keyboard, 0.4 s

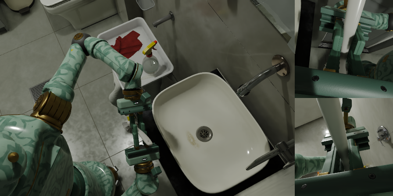R -102 923 311, -7 -58 81, 93 27 27, 16. L -111 956 308, 5 59 -80, -93 -27 -26, 14. Camera 1206, -7 91 41, 100 8 0

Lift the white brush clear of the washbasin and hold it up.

R> x16 L> z31
